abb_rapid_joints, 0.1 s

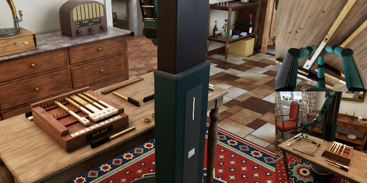R joints 73 14 56 -38 -86 -62, 112 -331 33, -1 0 -100, 100 -3 -1, 30, tips 0 -23 152, 20 12 152, -20 12 153. Torso joints 835. Base. Camera -769 934 680, 64 -66 -40, -73 -68 -3
MoveAbsJ [72.5,13.9,55.7,-38.0,-86.3,-62.4], vmax, fine, tool0;
g_MoveTo 30.2;
Set_thumb [0.0,-23.2,152.4];
Set_index [20.2,11.7,152.4];
Set_middle [-20.5,11.8,152.6];
Set_torso [835.3];
Set_base [0.0,0.0,0.0];

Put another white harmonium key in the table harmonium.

MoveAbsJ [72.5,15.1,51.0,-38.1,-83.5,-60.2], vmax, fine, tool0;
Set_thumb [0.0,-23.1,153.0];
Set_index [20.2,11.8,152.3];
Set_middle [-20.8,12.3,152.3];
